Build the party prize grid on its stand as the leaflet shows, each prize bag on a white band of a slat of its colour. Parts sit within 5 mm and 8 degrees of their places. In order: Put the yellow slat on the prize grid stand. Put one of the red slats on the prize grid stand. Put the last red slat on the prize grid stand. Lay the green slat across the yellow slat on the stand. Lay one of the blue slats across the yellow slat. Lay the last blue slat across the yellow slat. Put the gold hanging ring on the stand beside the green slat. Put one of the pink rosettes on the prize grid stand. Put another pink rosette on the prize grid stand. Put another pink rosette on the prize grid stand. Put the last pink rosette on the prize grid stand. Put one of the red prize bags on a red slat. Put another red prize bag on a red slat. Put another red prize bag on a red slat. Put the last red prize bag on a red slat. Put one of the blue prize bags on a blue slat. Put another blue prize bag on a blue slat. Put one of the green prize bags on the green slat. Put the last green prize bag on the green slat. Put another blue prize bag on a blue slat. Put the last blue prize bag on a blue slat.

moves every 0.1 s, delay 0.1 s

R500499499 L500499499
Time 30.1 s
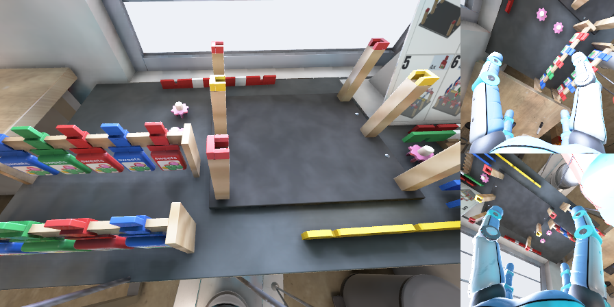C555 R515471282500600501401500516126t500427623i572500623m500572623r428500623e587429279 L437497306500600500599500484126t500573623i573500623m500427623r427500623e369456283 E509555

E491498
E467492
E434484
E401477
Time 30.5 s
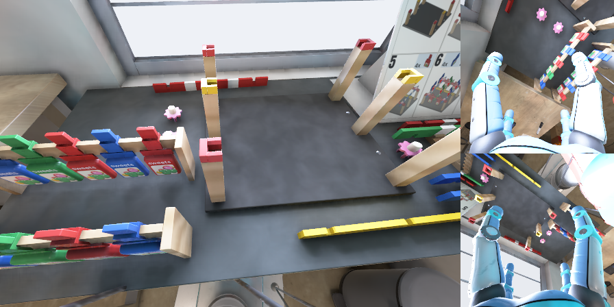C554 R511471283500600501400500509126t500427623i572500623m500572623r428500623e583429285 L432497300500600500600500491126t500573623i573500623m500427623r427500623e366456273 E504554

E376471
E366469
E370469
E390474
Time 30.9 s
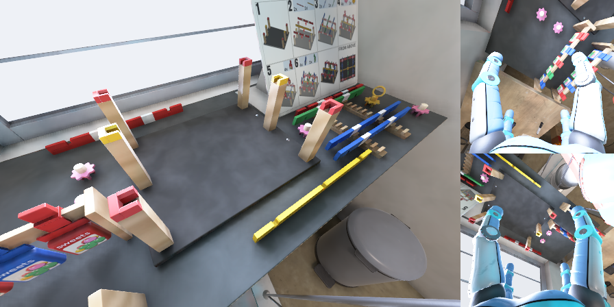C547 R484474280499600501409500458126t500427623i572500623m500572623r428500623e545432318 L406500256499600500591500541126t500573623i573500623m500427623r427500623e362459200 E475547

E422481
hold
hold
hold
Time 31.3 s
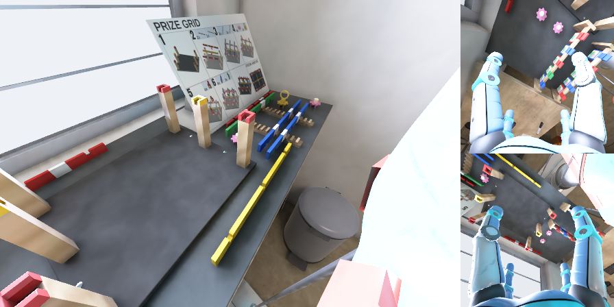C542 R468476272499600500428500431126t500427623i572500623m500572623r428500623e513433328 L402502224499600500573500569126t500573623i573500623m500427623r427500623e379460156 E456542

hold
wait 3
R501497499 L500497499
R501491499e496501501 L501491499e499499501
R501483499e494498501 L501483500e499495502
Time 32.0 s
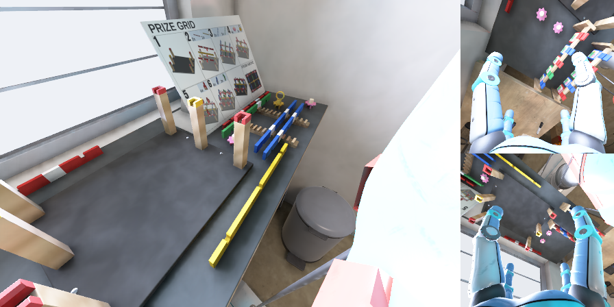C542 R467475271499600500428500430126t500427623i572500623m500572623r428500623e512433328 L402501223499600500572500569126t500573623i573500623m500427623r427500623e380460155 E455542

R500477500e494493500 L501477500e499490503
R500474500e496489499 L501474499e499487503
R501478499e497488500 L500478499e500487502
R501480499e497487500 L501480499e500487501
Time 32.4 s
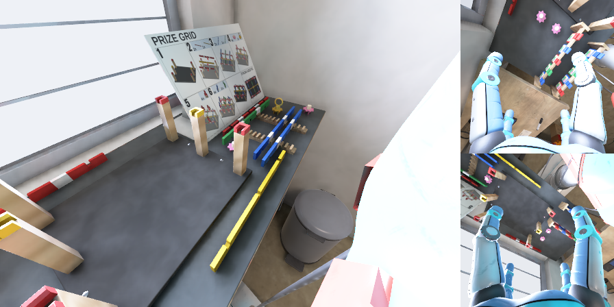C542 R467474272499600500428500430126t500427623i572500623m500572623r428500623e510437328 L402499223499600500572500569126t500573623i573500623m500427623r427500623e379463156 E455542

R500480499e497485500 L501480500e500485501
R500479500e498484500 L500479500e500484501
R501478500e498485500 L500478499e500484501
R501480499e497488500 L501480499e500486501
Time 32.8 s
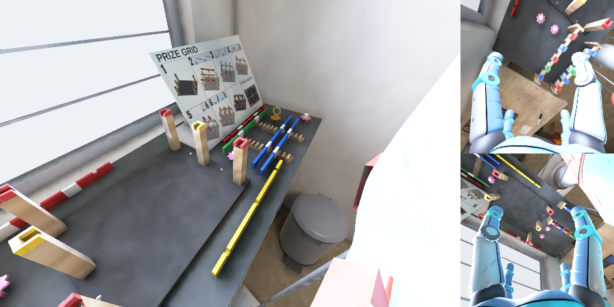C542 R467474271499600500428500430126t500427623i572500623m500572623r428500623e509440328 L402500223499600500572500569126t500573623i573500623m500427623r427500623e379466157 E455542

R501487499e497492501 L501487500e500490501
Re497499501 Le500497501
hold
R500499500
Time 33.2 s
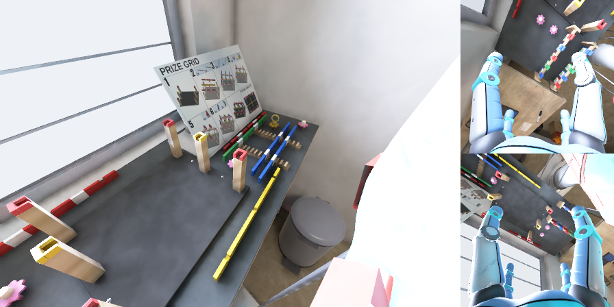C542 R467476271499600500428500430126t500427623i572500623m500572623r428500623e508444328 L402502223499600500572500569126t500573623i573500623m500427623r427500623e379469157 E455542

hold
L501498499
E505503
E526513
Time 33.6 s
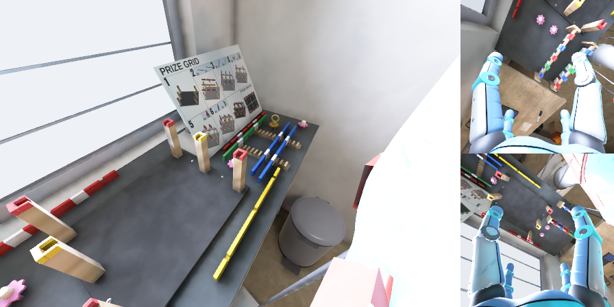C542 R467476272499600500428500430126t500427623i572500623m500572623r428500623e508444328 L402502223499600500572500569126t500573623i573500623m500427623r427500623e379469157 E455542

E556527
E581539
E588542
E571534
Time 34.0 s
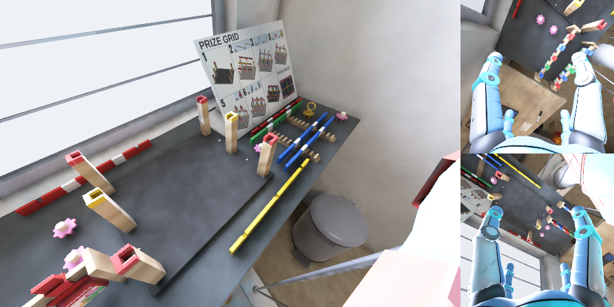C549 R478474279500600500414500449126t500427623i572500623m500572623r428500623e531442324 L403499247499600500586500551126t500573623i573500623m500427623r427500623e366466188 E469549

hold
hold
hold
hold
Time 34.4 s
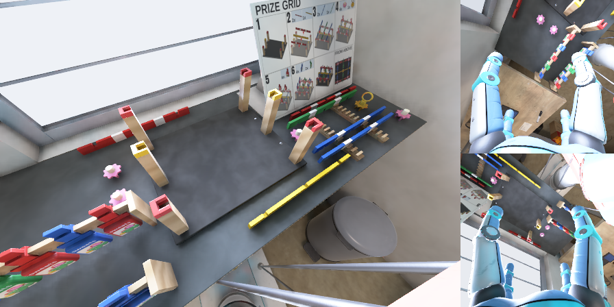C554 R488472283500600500406500467126t500427623i572500623m500572623r428500623e549440318 L408497266499600500594500533126t500573623i573500623m500427623r427500623e360465216 E480554

hold
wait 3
R499499499500501501500
R496500500501502503500
R493500501501503505500e503498500
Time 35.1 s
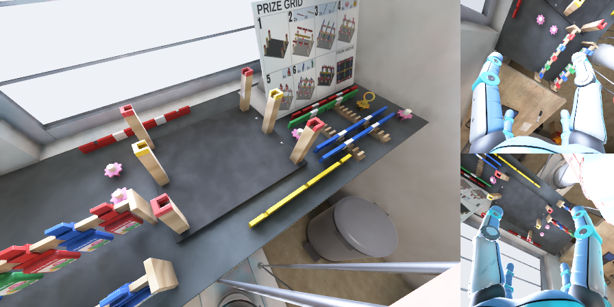C554 R488472283499600501405499468126t500427623i572500623m500572623r428500623e549440318 L409497266499600500594500533126t500573623i573500623m500427623r427500623e360465216 E480554

R490501502500504507500e505497500
R488501504500506508500e505499501
R484501505501507510500e505498501
R481501506501508513500e508497501
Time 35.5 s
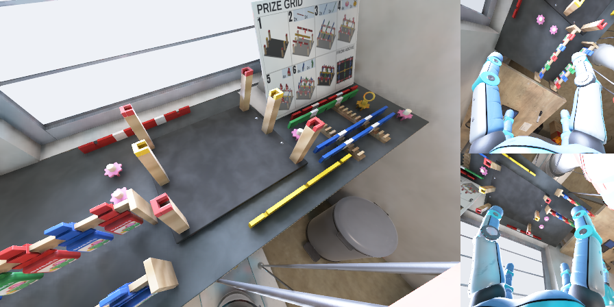C554 R483473285488599502404489475126t500427623i572500623m500572623r428500623e551439318 L409497266499600500594500533126t500573623i573500623m500427623r427500623e360465216 E480554

R479500508501508515500e509497501
R477498509501508517500e509498501
R476496511501508519500e511497501
R474493512500508520500e512497501
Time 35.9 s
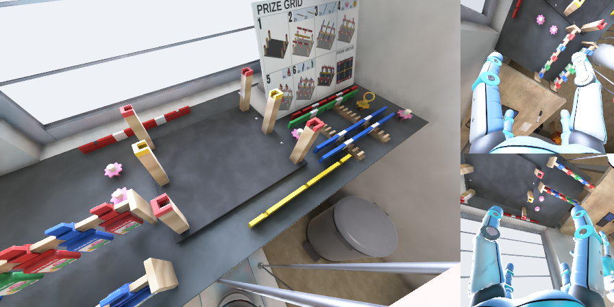C554 R472473289466594507407467486126t500427623i572500623m500572623r428500623e554438318 L409497266499600500594500533126t500573623i573500623m500427623r427500623e360465216 E480554

R474490512500507521500e512497501
R474487512501505523500e513498501
R475483512501503525500e515496500
R476480511502500525500e515496500
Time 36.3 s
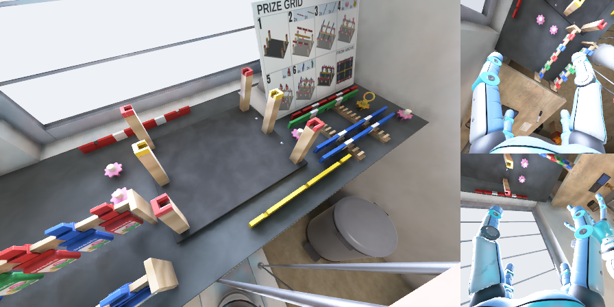C554 R460468295438578512422438493126t500427623i572500623m500572623r428500623e559436318 L409497266499600500594500533126t500573623i573500623m500427623r427500623e360464216 E480554

R478476508503497526500e514497500
R481472503505493526500e514497500
R484470497508489526500e513496499
R488469491512484525500e512498499
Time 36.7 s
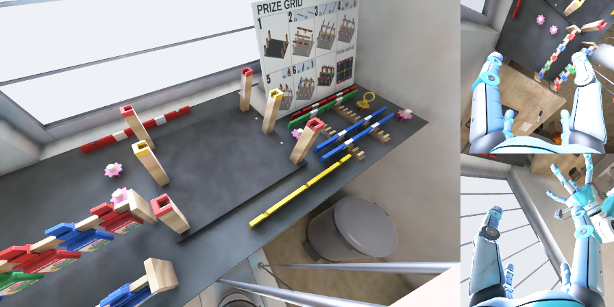C554 R450457298413548510451414483126t500427623i572500623m500572623r428500623e565435318 L408498266499600500594500533126t500573623i573500623m500427623r427500623e360465216 E480554

R493471483516480523500e510500500
R498475476520477521500e508500500
R503482470523475518500e506500500
R508490467526474516500e505500500
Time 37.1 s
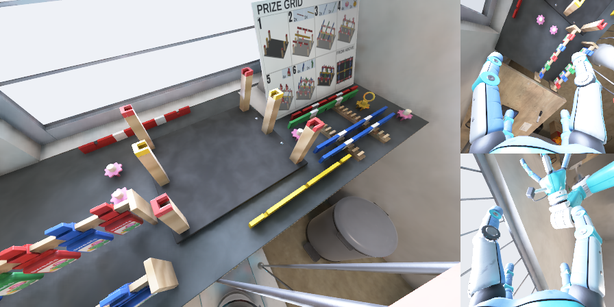C554 R448445290402517488490413451126t500427623i572500623m500572623r428500623e569433317 L409497266499600500594500533126t500573623i573500623m500427623r427500623e360464216 E480554

R512498465527474513500
R517508464529473510500
R521516467530473508500e502501500
R524525471530473506500e502502500
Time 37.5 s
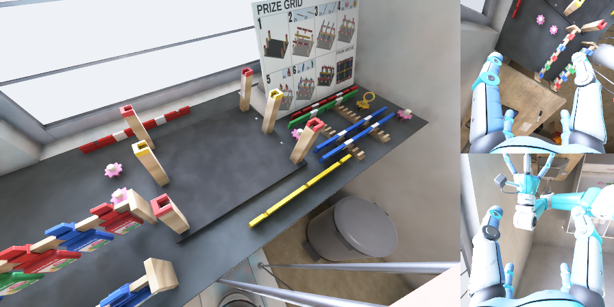C554 R454447274411513456529442424126t500427623i572500623m500572623r428500623e571433317 L409498266499600500594500533126t500573623i573500623m500427623r427500623e360465216 E480554

R527533477530473502500e502501500
R530538483530474500500e502500500
R531542491530476498500e502499500
R532544498530477496500e501500500
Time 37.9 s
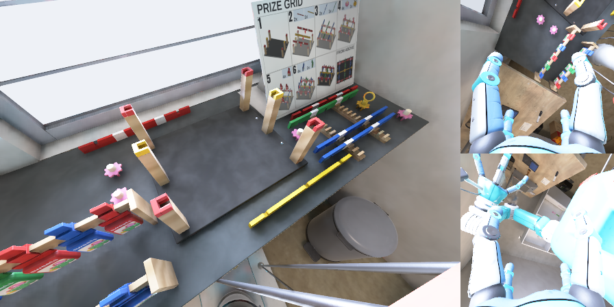C554 R466463265433537436561478424126t500427623i572500623m500572623r428500623e572433317 L409497266499600500594500533126t500573623i573500623m500427623r427500623e360465216 E480554

R532544506529478494500e501498499
R531543514528480493500e501498499
R531540520528482492500e501499499
R530535524526484491500e501500500
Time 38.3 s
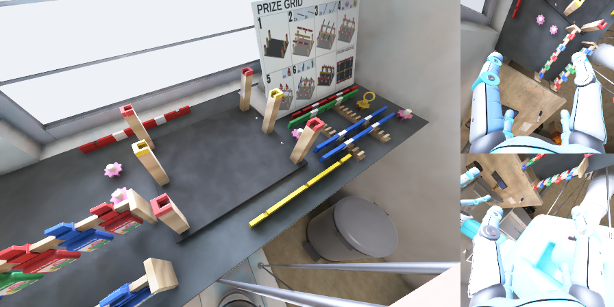C554 R481483270458569441582500442126t500427623i572500623m500572623r428500623e573433317 L409497266499600500594500533126t500573623i573500623m500427623r427500623e360465216 E480554

R528531528525486491500e501500500
R525527530523488491500e501498499
R523522530521489491500e500498499
R521516530520491491500e500499500
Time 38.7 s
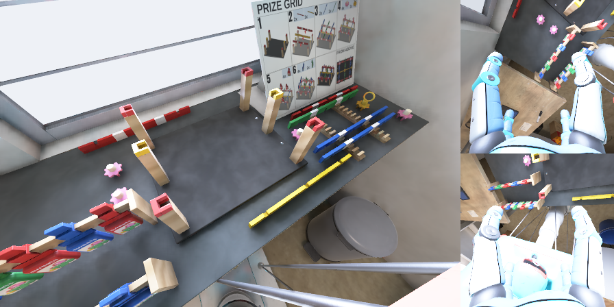C554 R493497283479591464592506461126t500427623i572500623m500572623r428500623e574433317 L409497266499600500594500533126t500573623i573500623m500427623r427500623e360464216 E480554

R518512528518493492500e500499500
R516510525516494493500e500500500
R514507522514495494500e500499499
R511504519511496495500e500499499
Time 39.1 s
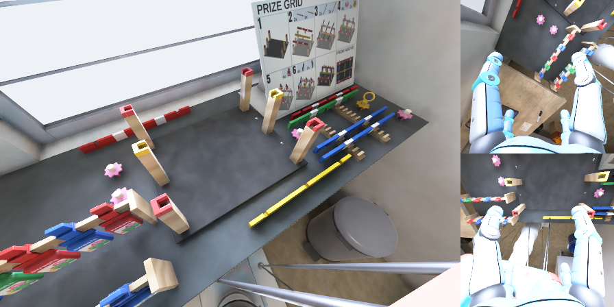C554 R501503296493599487596503472126t500427623i572500623m500572623r428500623e574433317 L409497266499600500594500533126t500573623i573500623m500427623r427500623e360465216 E480554

R509502515509497496500
R507500511507498497500
R504499507504498498500
R502499503502499499500e498503501
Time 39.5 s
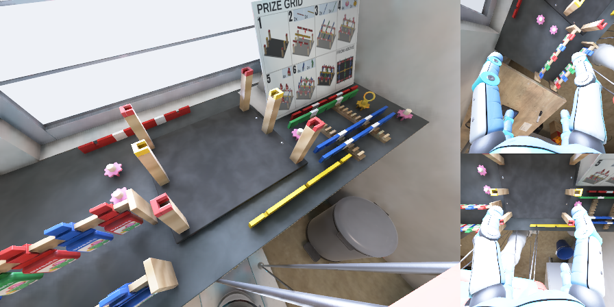C554 R505504302499600499597501476126t500427623i572500623m500572623r428500623e575431316 L409497266499600500594500533126t500573623i573500623m500427623r427500623e360464216 E480554

hold
hold
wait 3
R501498498
hold
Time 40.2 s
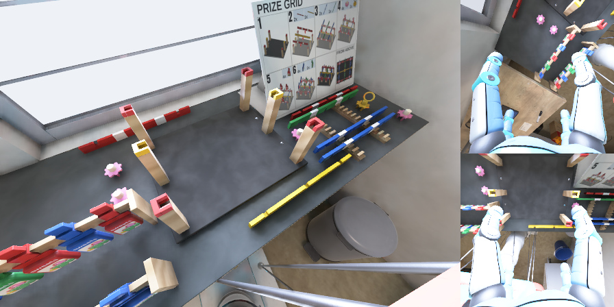C554 R505504303500600500597500477126t500427623i572500623m500572623r428500623e575432317 L409497266499600500594500533126t500573623i573500623m500427623r427500623e360465216 E480554

R500498498
R500498499
hold
R501499499t500504500i496500500m500496500r504500500 Lt500496500i496500500m500504500r504500500
R502502498t500512500i488500500m500488500r512500500 Lt500488500i488500500m500512500r512500500
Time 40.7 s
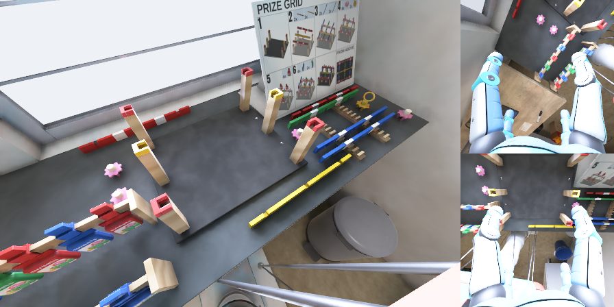C554 R505504303500600500597500477126t500427623i572500623m500572623r428500623e575432317 L409497266499600500594500533126t500573623i573500623m500427623r427500623e360465216 E480554

R503506498500500499500t500512500 Lt500488500i488500500m500512500r512500500
R505511497499500499500t500510499i490500499m500490499r510500499 Lt500490500i489500500m500511500r511500500
R507514496t500506499i490500499m500490499r510500499 Lt500494500i489500500m500511500r511500500
R509518495499500499500t500505500i489500500m500489500r511500500 Lt500495500i489500500m500511500r511500500
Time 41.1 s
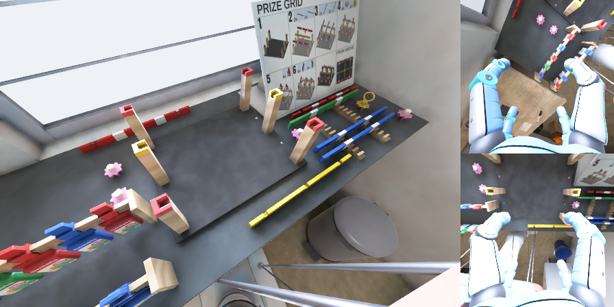C554 R507507302501600499597499477106t500440623i560500623m500560623r440500623e575433317 L409497266499600500594500533106t500560623i560500623m500440623r440500623e360464216 E480554

R510521494t500505500i488500500m500488500r512500500 Lt500495500i489500500m500511500r511500500
R511525493498500499500t500506500i487500500m500487500r513500500 Lt500494500i489500500m500511500r511500500
R512528493t500507500i488500500m500488500r512500500 Lt500493500i489500500m500511500r511500500
R513529493498500499500t500508500i488500500m500488500r512500500 Lt500492500i488500500m500511500r512500500
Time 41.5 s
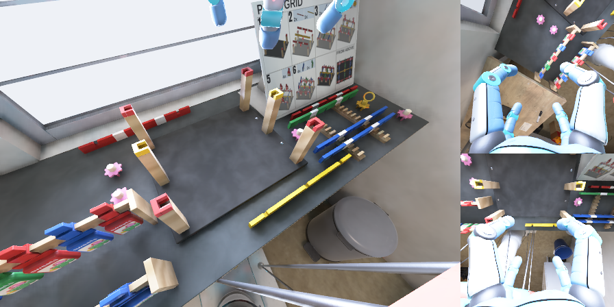C554 R511516300502600497597497477086t500447623i546500623m500546623r454500623e576439319 L409497266499600500594500533086t500553624i547500624m500453624r453500624e360464216 E480554

R514530492498500499500t500509500i494500500m500494500r506500500 Lt500491500i488500500m500512500r512500500
R513530492498501499500t500509500i495500500m500495500r505500500e502517504 Lt500491500i495500500m500505500r505500500
R513530492498500499500t500512500i496500500m500496500r504500500e500517503 Lt500489500i494500500m500506500r506500500
R514530492498500498500t500503500i493500499m500493499r507500499 Lt500491499i498500499m500502499r502500499
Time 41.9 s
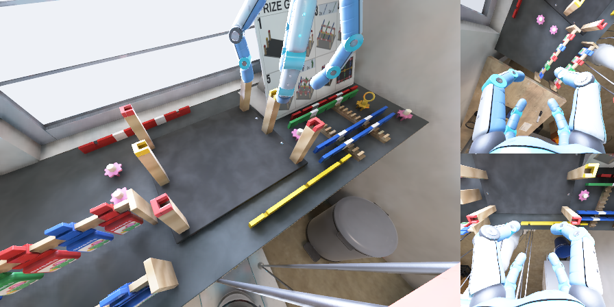C554 R516530297503600494597495477065t500458623i536500623m500536623r464500623e578447321 L409497266499600500594500533064t500542624i535500624m500465624r465500624e360465216 E480554

R514531492t500513497i478500493m500478493r522500493 Lt500492498i485500496m500515496r515500496
R514531492498500499500t500502500i499500500m500499500r501500500 Lt500497500i498500500m500502500r502500500
R513530492498500499500t500513497i487500496m500487496r513500496 Lt500492498i490500497m500510497r510500497
R513530493498500499500t500498501i510500503m500510503r490500503 Lt500498500i505500501m500495501r495500501
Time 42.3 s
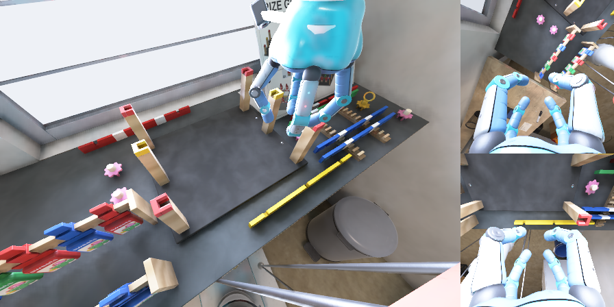C554 R522544293505599491597493477041t500469622i523500620m500523620r477500620e579456322 L409497266499600500594500533045t500532622i526500622m500474622r474500622e360464216 E480554

R513530493498500499500 Lt500500501
R514530492498500499500t500495502e501522499
R514530492499500498500e501520500 Li503500501r497500501
R513530493499500499500e502521499
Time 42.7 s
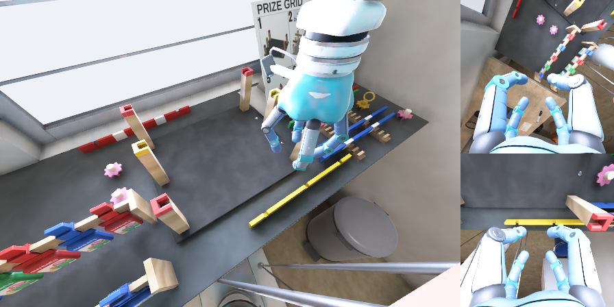C554 R528558290507599488597490478050t500468623i531500623m500531623r469500623e580466322 L408498266499600500594500533047t500531623i530500623m500470623r470500623e360465216 E480554

R512529493498500499500
R511524494498501499500
R510521494
R508518495499500499500
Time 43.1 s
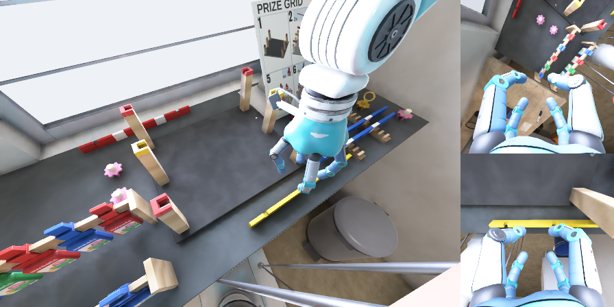C554 R533570287509598485597488478052t500467623i532500623m500532623r468500623e581475321 L409497266499600500594500533049t500531623i531500623m500469623r469500623e360464216 E480554

R507515496
R505510497
R503506498
R502502498
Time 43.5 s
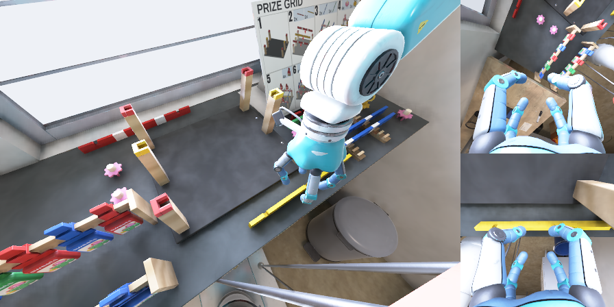C554 R537578285510598484597486478052t500467623i532500623m500532623r468500623e582480320 L409497266499600500594500533049t500531623i531500623m500469623r469500623e360464216 E480554

R501500499
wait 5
L500498499
hold
L501498499
L501498499
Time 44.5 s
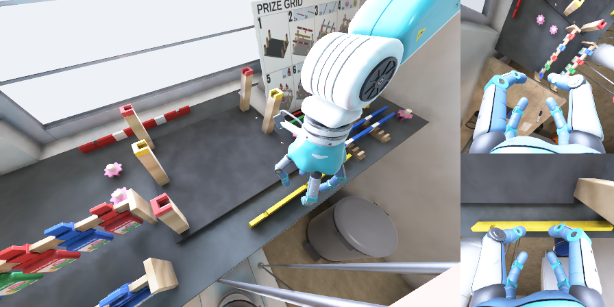C554 R537579285510598484597486478052t500467623i532500623m500532623r468500623e582481320 L409497266499600500594500533049t500531623i531500623m500469623r469500623e360464216 E480554

hold
R500500500t500505500i496500500m500496500r504500500
R500502501i495500500m500495500r505500500
R501505502499500500500t500505500i495500500m500495500r505500500
R501508503499499500500t500505500i495500500m500495500r505500500 L500499499
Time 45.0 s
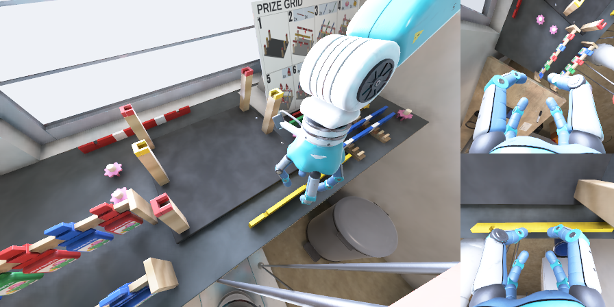C554 R537579286510598484597486478044t500472623i529500623m500529623r471500623e582481320 L409497266499600500594500533049t500531623i531500623m500469623r469500623e360464216 E480554

R501510503t500505500i495500500m500495500r505500500
R500512502t500505500i495500500m500495500r505500500
R500512501t500505500i495500500m500495500r505500500
R501511501t500505500i495500500m500495500r505500500
